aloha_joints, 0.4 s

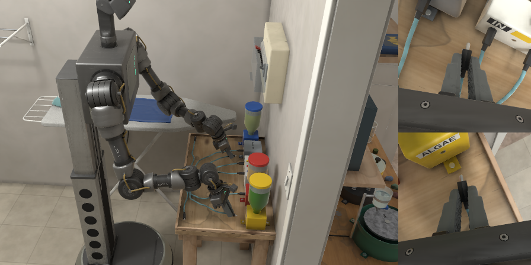R joints 8 10 -4 95 -2 -77 24, 557 -327 56, 45 -14 -88, -28 -96 0, 11. L joints 28 3 -51 82 10 -83 50, 577 48 74, 46 8 -88, 18 -98 0, 11. Torso joints 940. Base. Camera 422 -1563 1298, 0 83 -56, 100 1 2
[0.486, 0.044, -0.888, 1.425, 0.169, -1.456, 0.877, 0.10, 0.148, 0.178, -0.078, 1.660, -0.037, -1.341, 0.418, 0.10, 0.940, 0.000, 0.000, 0.000]

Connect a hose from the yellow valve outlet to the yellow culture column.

[0.480, -0.021, -0.764, 1.346, 0.008, -1.339, 0.717, 0.00, 0.200, 0.065, 0.180, 1.585, -0.329, -1.296, 0.217, 0.00, 0.940, 0.000, 0.000, 0.000]
